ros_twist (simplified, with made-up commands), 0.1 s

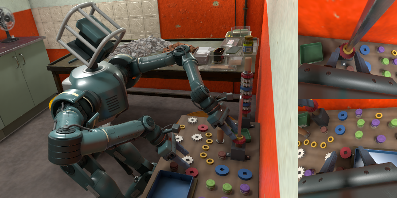R 463 -161 96, 62 20 -76, 30 -95 -1, 63. L 621 12 115, 67 -10 -74, -14 -99 1, 42. Base. Camera 675 -863 741, -38 80 -46, 92 37 -12

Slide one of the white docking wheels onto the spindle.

right_twist: {linear: {x: 0.000, y: 0.000, z: 0.000}, angular: {x: 0.00, y: 0.00, z: 0.00}}
right_gripper: {position: 0.063}
left_twist: {linear: {x: -0.182, y: 0.055, z: 0.003}, angular: {x: 0.00, y: 0.00, z: 0.00}}
left_gripper: {position: 0.064}
cmd_vel: {linear: {x: 0.000, y: 0.000}, angular: {z: 0.00}}
